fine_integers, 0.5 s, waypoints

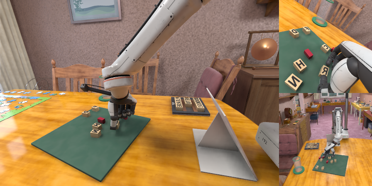R 716 -140 27, 16 3 -99, 14 -99 -1, 21, tips 24 37 155, 24 97 157, 9 62 105, -14 57 94, -30 55 85. Base. Camera 471 361 376, 23 -91 -35, -97 -23 -4
71560,-14042,2664,-31042,-2172,-2607,2129,2363,3668,15482,2384,9694,15669,879,6159,10515,-1384,5732,9354,-3035,5524,8477,0,0,0

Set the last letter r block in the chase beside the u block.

71560,-14042,2864,-31072,-2146,-2603,43,2484,4670,15210,2627,8371,15311,881,6158,10164,-1384,5732,9054,-2985,5524,8177,79,13,4
